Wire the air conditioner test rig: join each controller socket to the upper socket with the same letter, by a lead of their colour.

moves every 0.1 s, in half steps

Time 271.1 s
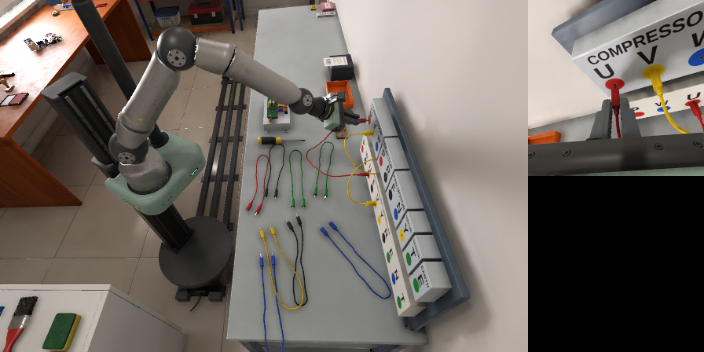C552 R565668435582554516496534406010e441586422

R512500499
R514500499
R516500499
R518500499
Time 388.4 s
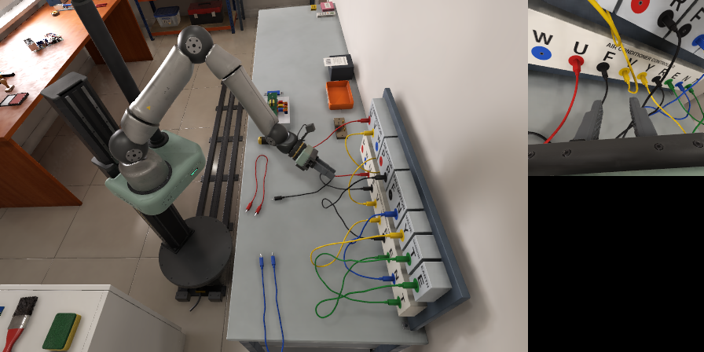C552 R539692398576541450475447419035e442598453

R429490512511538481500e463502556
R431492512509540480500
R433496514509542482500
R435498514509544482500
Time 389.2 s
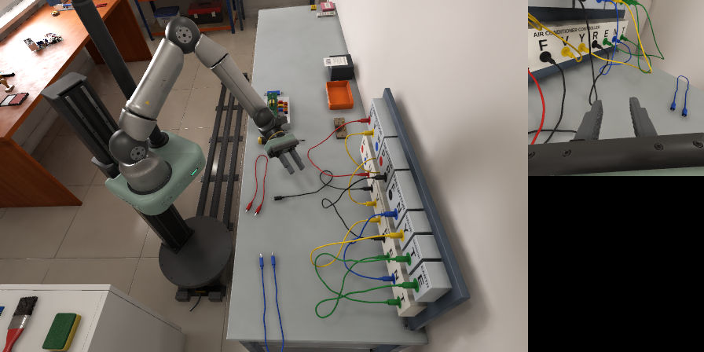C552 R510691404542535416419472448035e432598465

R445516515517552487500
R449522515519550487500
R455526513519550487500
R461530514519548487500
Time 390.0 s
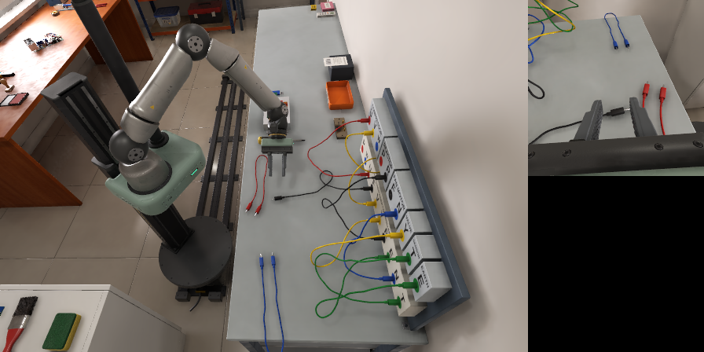C552 R493704409491556417401498510035e441601459

R500524498504510496500
hold
hold
hold
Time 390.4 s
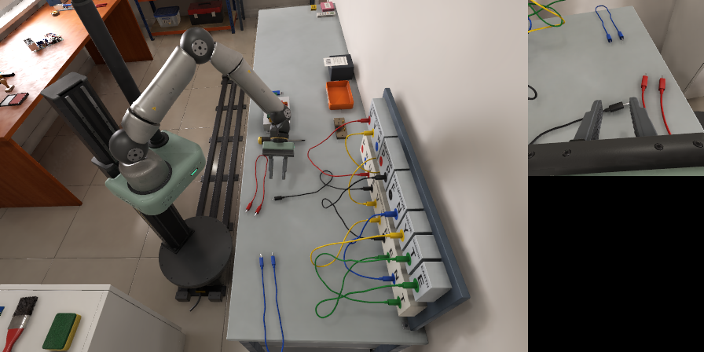C552 R493707408488557419401500515035e443603459

R498504494500516500500
R495508486500534500500
R495514482500546500500
R493516484500550500500e544542472
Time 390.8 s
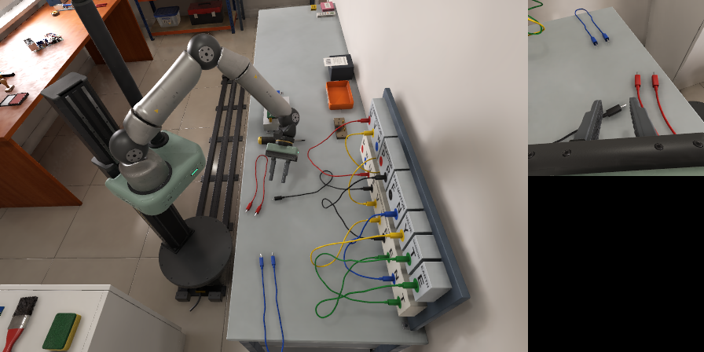C552 R492708406470557423407500536035e449608455

R495520482500550500500e544546468
R495526480500550500500e544546460
R497540476502542500500e544552460
R499552476500530500500e538554466
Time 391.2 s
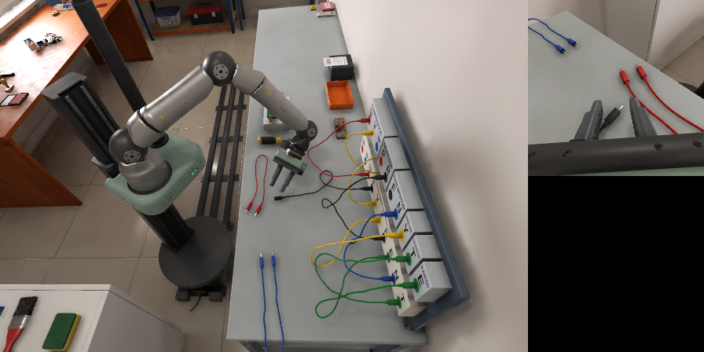C552 R491715402445557439426500567035e458619447

R499550482500514500500e527544478
R501542490500504500500e515530491
R500526496e508520498
R500514498500500500464
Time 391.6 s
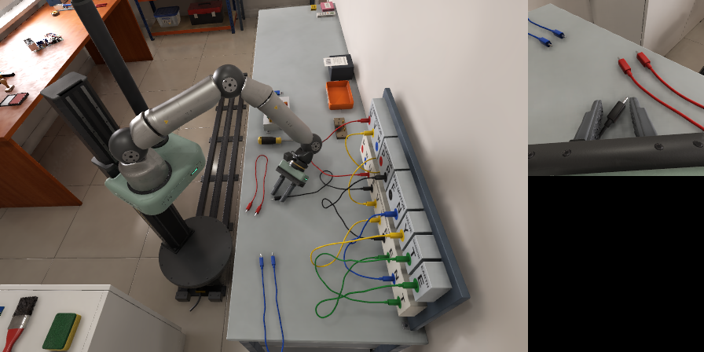C552 R491724399441557443430500572035e463627444

R500504500
hold
hold
hold
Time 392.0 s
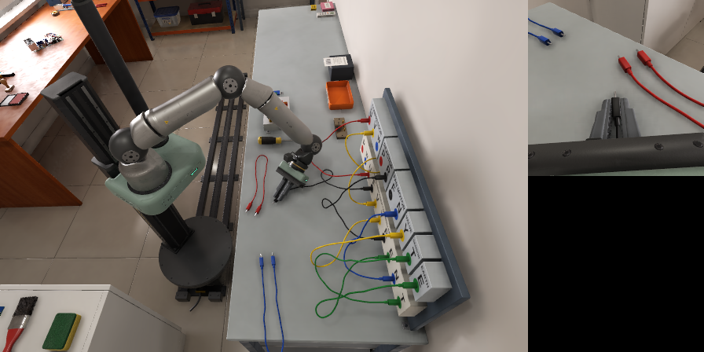C552 R491724399441557443430500572011e463627444

hold
R502476498
R504448494502496498500
R509430486506484494500
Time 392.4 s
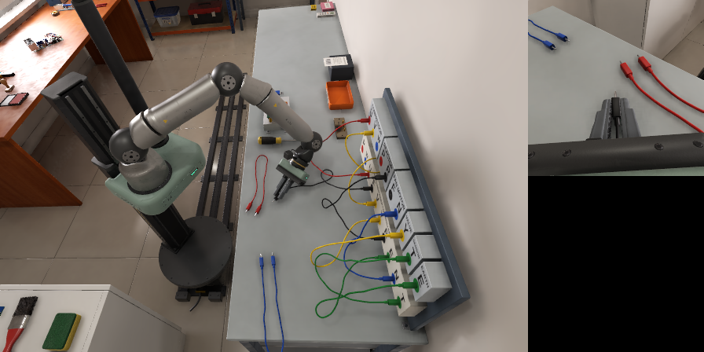C552 R492719398442558443429500571011e461622444

R513428479508468492500
R520434473513458491500
R522444471517452489500
R524452471517450491500
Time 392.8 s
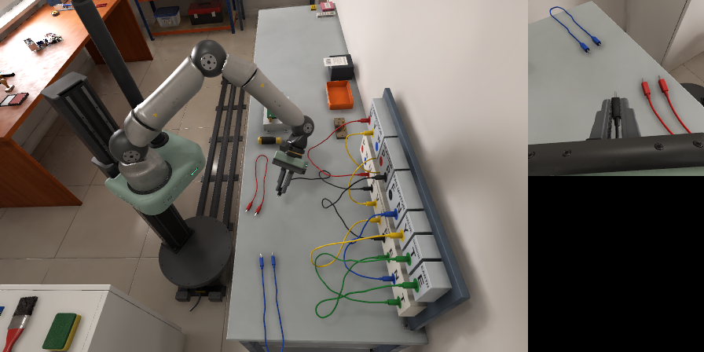C552 R496705393465567435412499547011e451603442

R524456473516450493500
R528460474514450495500
R528462472514448497500e453444475
R528464474512448499500
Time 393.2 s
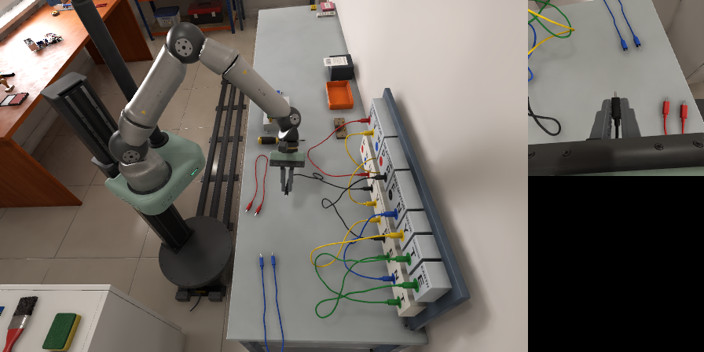C552 R501696387493576435400500510011e441589437

R530464472510448499500
R532464472508448500500
R532466472504446500500
R534466472500446500500
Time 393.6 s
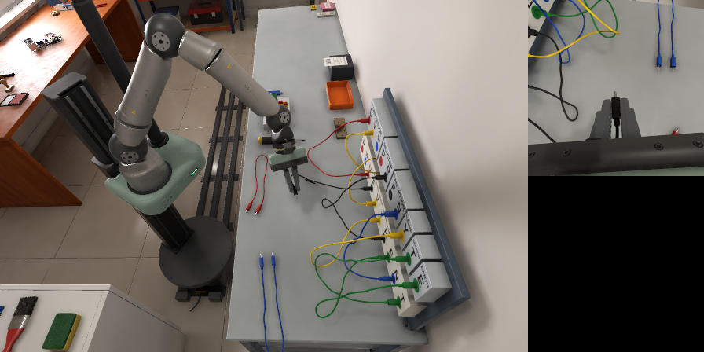C552 R508688381518580442405500469011e432580429

R536468472498448498500
R540470472496448496500
R540470472494446496500
R542470470492448494500
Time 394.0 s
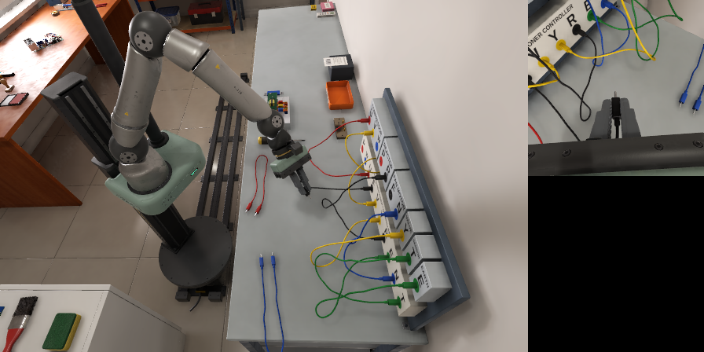C552 R517681375541578452425500434011e427575421

R546470471493448490500
R550472473493448488500
R551474475493450486500
R555476477493452484500
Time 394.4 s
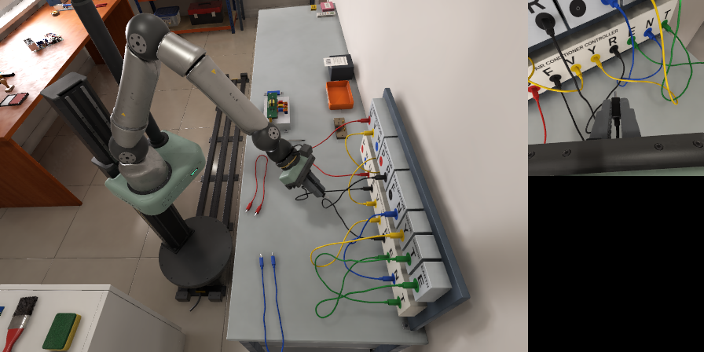C552 R527675368564571469456500410011e428576420

R563472482493450482500
R571474478495452480500
R579478476497456480500
R595484477499470486500
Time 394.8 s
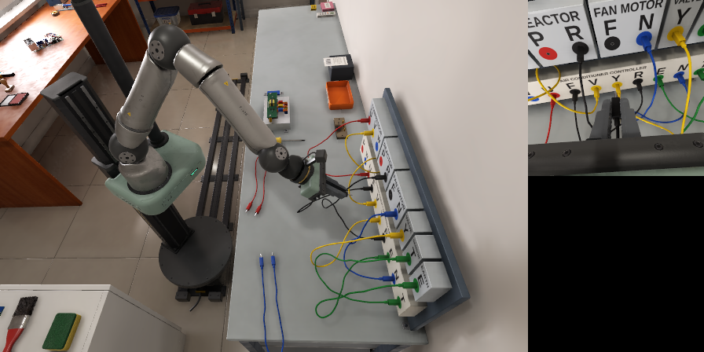C552 R543670364580560492490500400011e439584417

R605490480500488492500e562558473
R589496487
R560498495500500498500
R528498496
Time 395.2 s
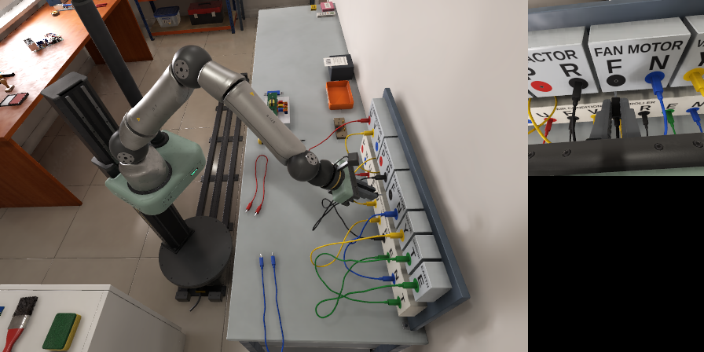C552 R561668361582557497496500400011e449594413

hold
hold
hold
hold
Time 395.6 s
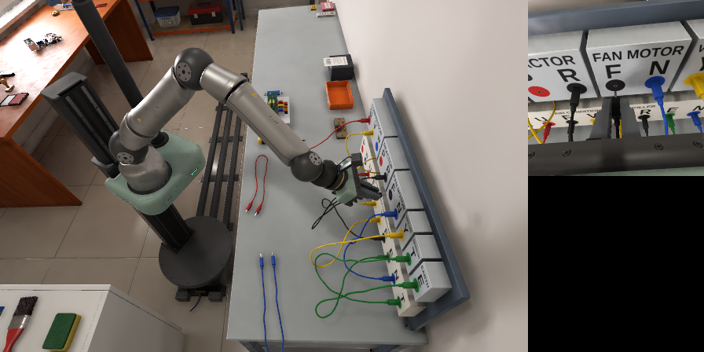C552 R562669360582557497496500400011e450595412

hold
hold
R504500500
R510498499
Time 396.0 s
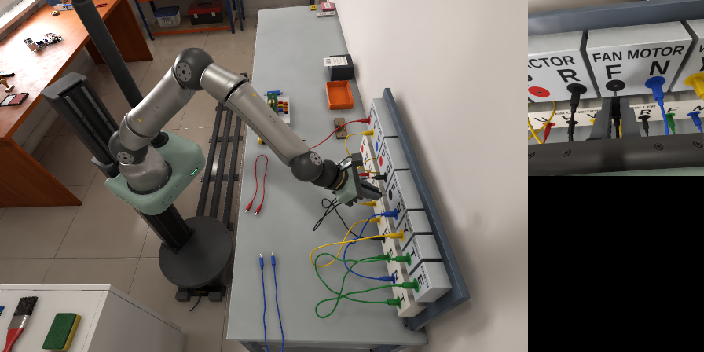C552 R562669361582557497496500400011e450595412

R512498499
R510500499
R510500499
R512500499
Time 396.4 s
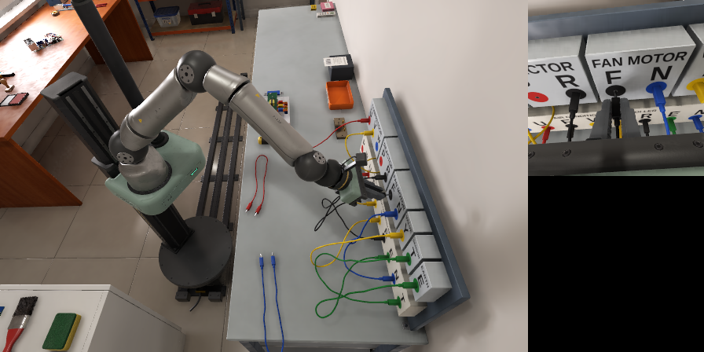C552 R565668360582557497496500400011e451596412

R512500501
R512500501
R516500501
R518500499
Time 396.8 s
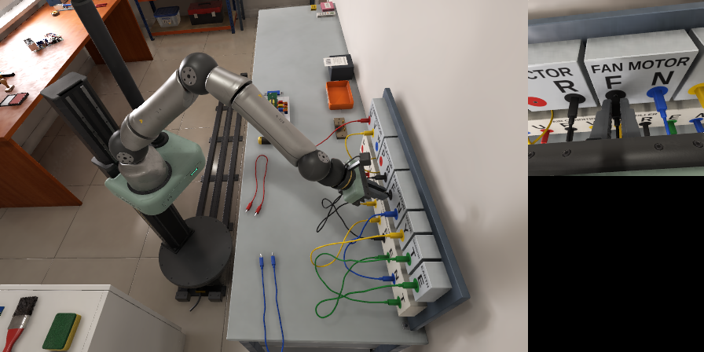C552 R566668360582558497496500400011e452598412

R518500499
R522500499
R522500499
hold
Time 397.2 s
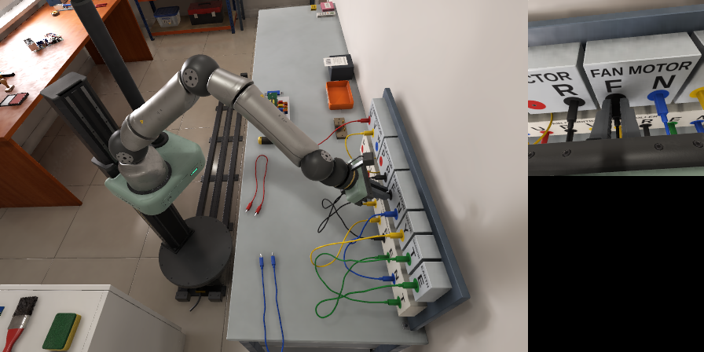C552 R568668360581558497496500400011e453599411

R514500501
hold
hold
R508500500
R502500500500500498514
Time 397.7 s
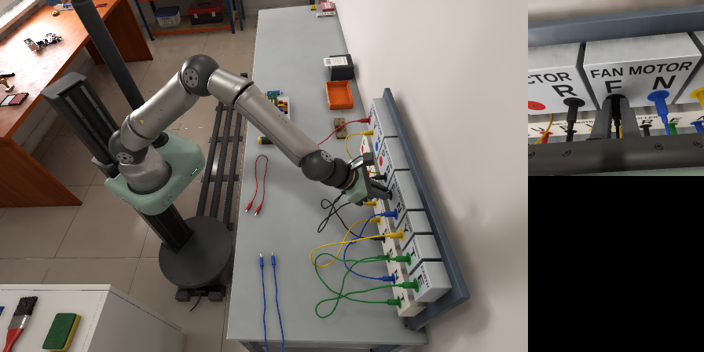C552 R568668360582558497496500400011e453599411

hold
hold
hold
hold
hold
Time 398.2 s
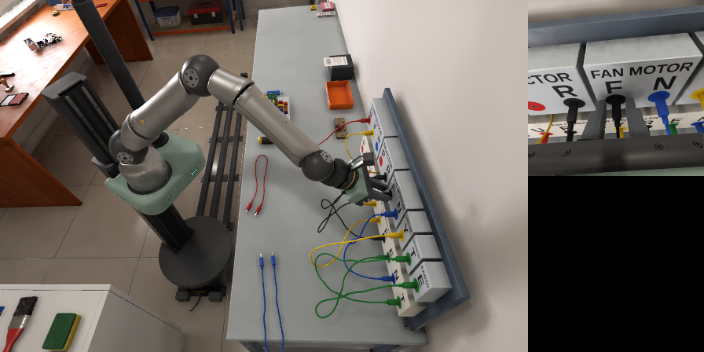C552 R568668360582557497496500400025e453599411

R488492501
R476484501
R462474502
R450470501500500500508
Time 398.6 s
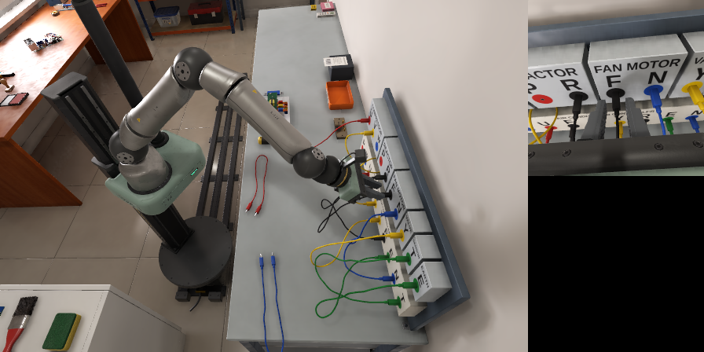C552 R562664360582557497496500400025e450594412

R424476500500498502500
R402492494500494506500
R393506486499484514500
R389514478499474520500
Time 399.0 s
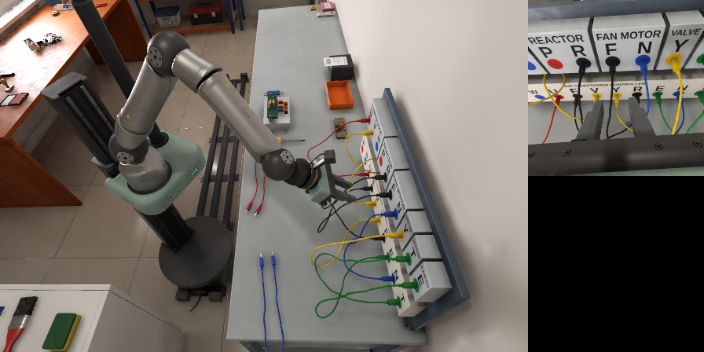C552 R541663358578562503504499400033e438583412

R391522472499470524500e477484475
R396526466499466526500e491496473
R400532460497464526500
R402536454495464522500
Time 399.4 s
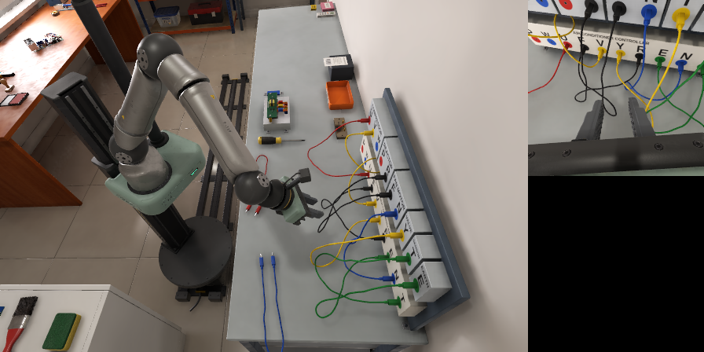C552 R518669350563575519529500404033e435581405

R405538453495462516500
R409542449497460512500
R411546447500458506500
R417548451502458498500
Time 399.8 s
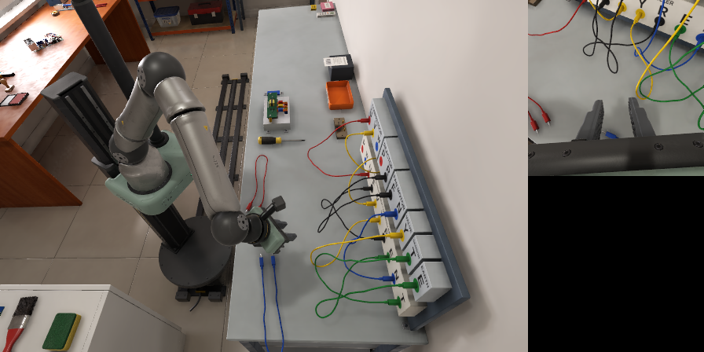C552 R498678339550579535557500418033e437585392

R420550453506460492500
R426552454511462489500e513554415
R430556456515462487500
R434560462517462485500
